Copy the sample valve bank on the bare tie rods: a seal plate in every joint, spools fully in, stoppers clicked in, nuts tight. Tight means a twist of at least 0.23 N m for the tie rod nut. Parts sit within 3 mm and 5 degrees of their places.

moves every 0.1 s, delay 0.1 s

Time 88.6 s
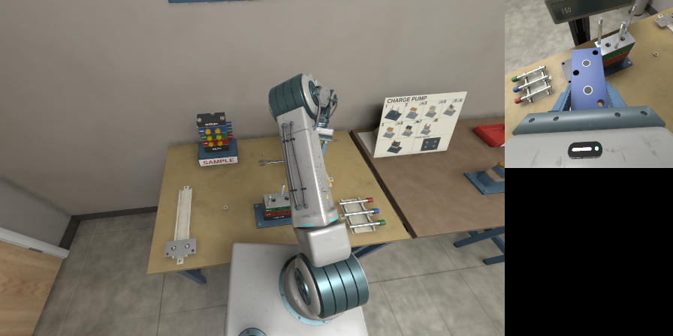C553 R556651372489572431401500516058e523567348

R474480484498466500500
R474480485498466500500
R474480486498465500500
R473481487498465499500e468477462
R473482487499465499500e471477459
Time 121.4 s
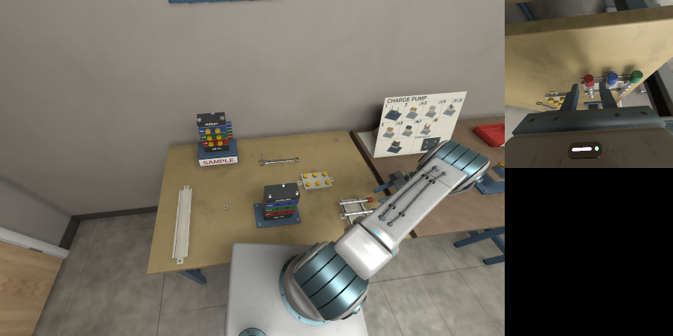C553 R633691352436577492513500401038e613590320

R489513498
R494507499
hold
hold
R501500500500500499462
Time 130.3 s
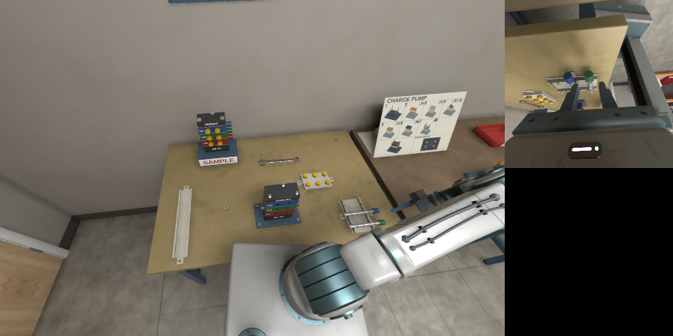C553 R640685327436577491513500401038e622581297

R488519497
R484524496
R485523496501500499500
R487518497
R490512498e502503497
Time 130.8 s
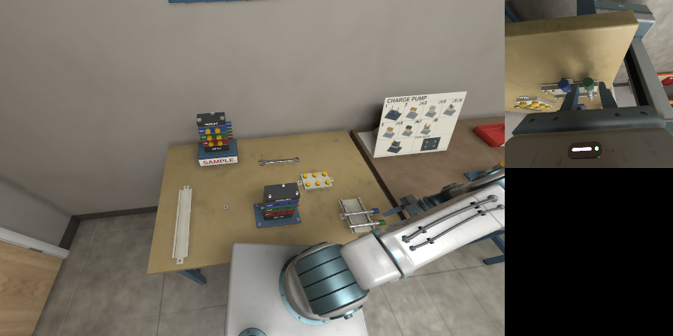C553 R635694326437577491513500401038e623583297

R495506500e502503497
Re501501498
hold
R500500499500500500462
hold
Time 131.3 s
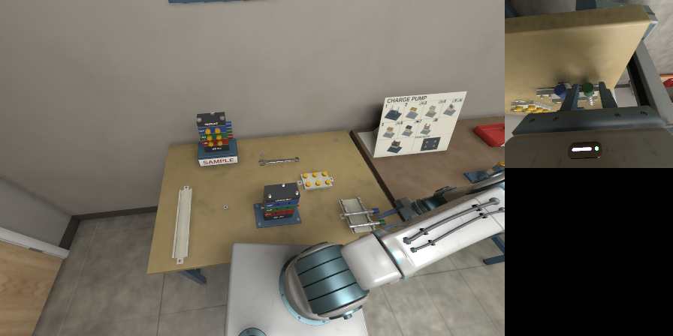C553 R632697326437577492513500401038e624584296

R500500499
hold
hold
hold
R499487499
R496474501
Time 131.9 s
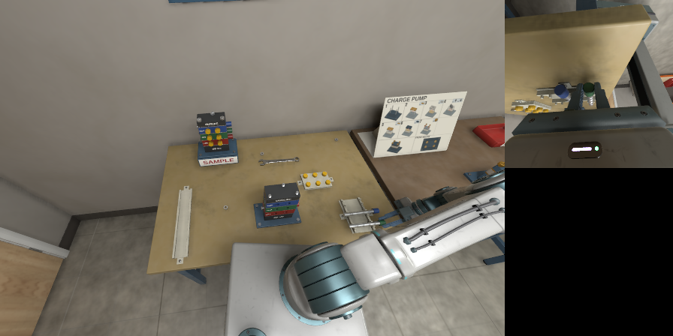C553 R632697326437577492513501401021e624584296

R482465506
R466466513
R454471518
R449478519
R447486520
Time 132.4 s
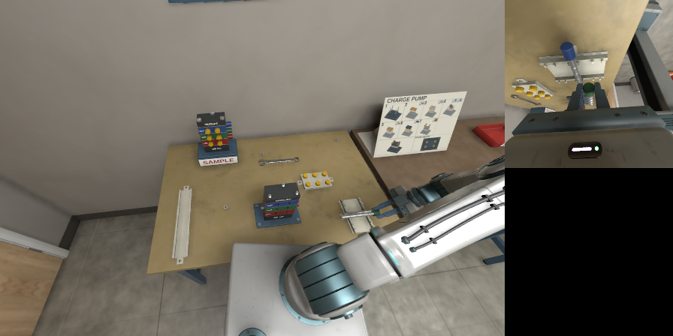C553 R618682331438578492513500401021e617568296

R446492520499500502500
R446496520
R448498519
R455498517
R462497514
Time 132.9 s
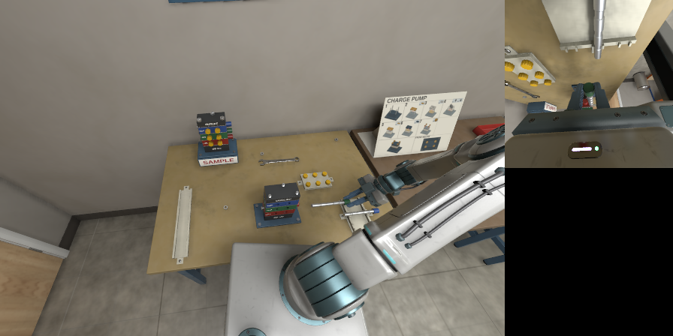C553 R591679341437577491513500401021e608559303

R472496511
R481497507
R490498504
hold
R500499500
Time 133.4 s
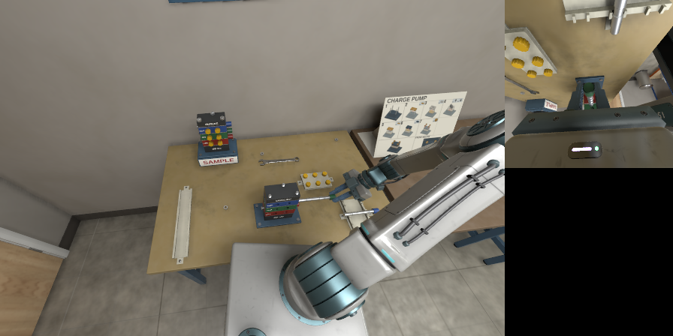C553 R580678345437577491513500401021e604557306

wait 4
R500499500500500501500
hold
hold
hold
R495493499e493493501
R491488499500499500500e489488501
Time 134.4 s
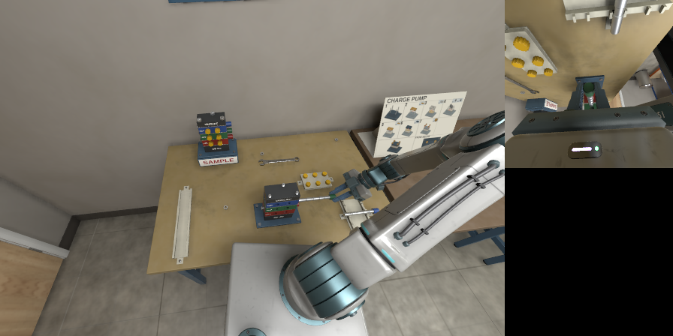C553 R580678345436577491513500401021e604557306

R488489499e491489500
R489495499e496495500
R490499499e498498500
R491499499
R494499499
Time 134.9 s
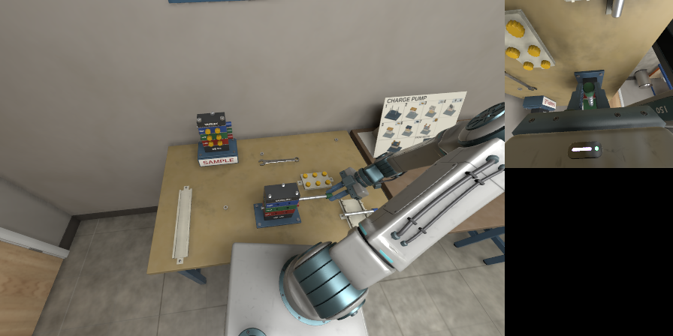C553 R575674345437577491514500401021e601553307

hold
hold
hold
hold
R488499498
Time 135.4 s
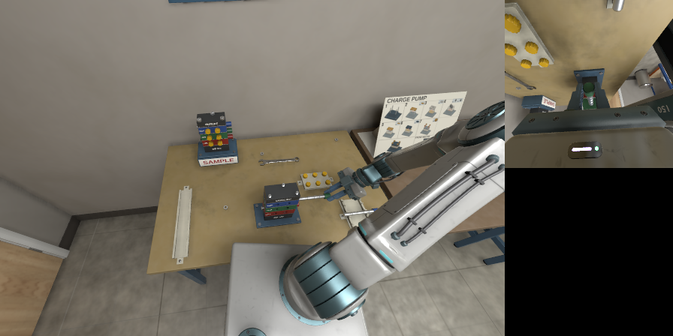C553 R573674345437577491514500401021e600553307

R476499496
R464499495
R460499495
R458499494
R459499494
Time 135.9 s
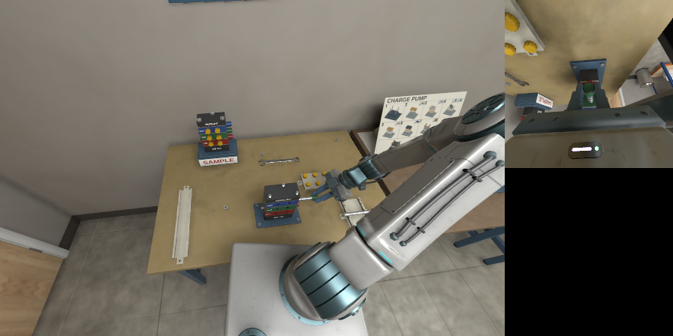C553 R559674343437577491514500401021e597551308

R464500494
R472499495
R481499496
R487499497
R493499498
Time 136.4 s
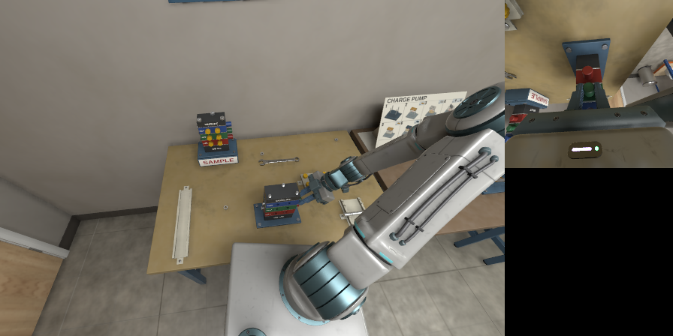C553 R544674341437577492514500401021e594549310

hold
hold
R495500498499499501512
hold
R499501500500500500500
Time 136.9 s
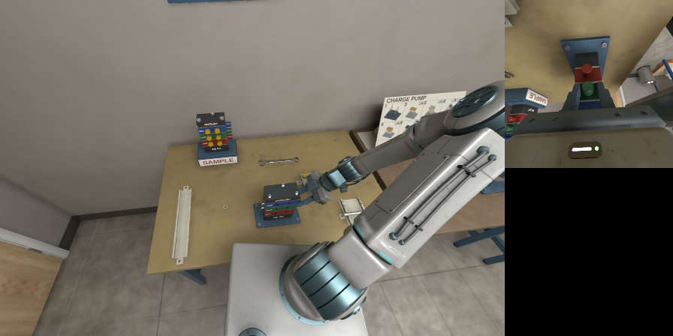C553 R542674340437577491514500401033e593549311

R500500500
R506498501
R518495502
R534495503
R547498503e509501490
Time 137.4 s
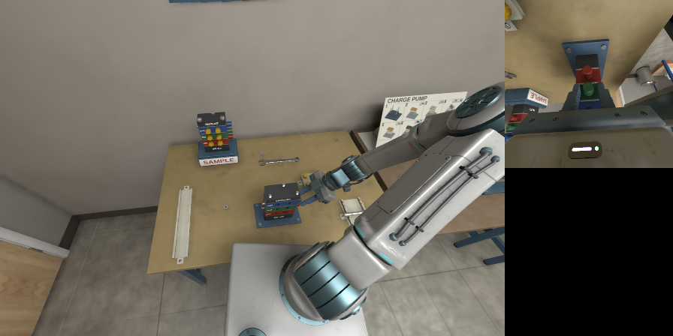C553 R547673341437577491514500401033e594549310

R554502502500500500505e513506491
R555506500e516510492
R556508499500501500500e518513493
R555509499e518515495
R555508500
